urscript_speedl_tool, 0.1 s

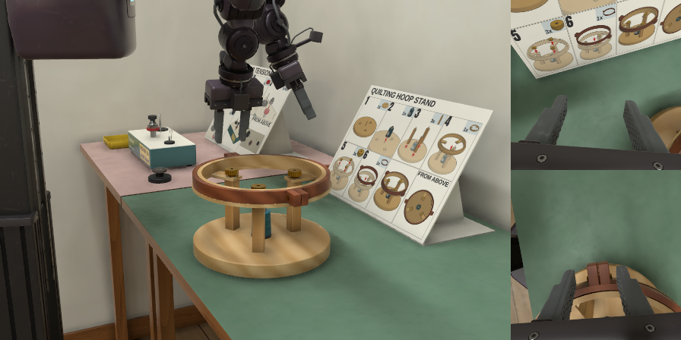R -53 270 1216, -10 97 23, 93 0 38, 42. L 121 238 1333, 43 90 1, 4 -1 -100, 60. Base. Camera 471, 0 27 96, 100 0 0

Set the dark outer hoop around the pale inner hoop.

speedl(in_tool([-0.018, -0.064, -0.108, -0.21, 0.18, 0.58]), a=5) # right
rq_move(157) # right
speedl(in_tool([0.000, 0.000, 0.000, 0.00, 0.00, 0.00]), a=5) # left
rq_move(117) # left
set_base([0.000, 0.000, 0.00])
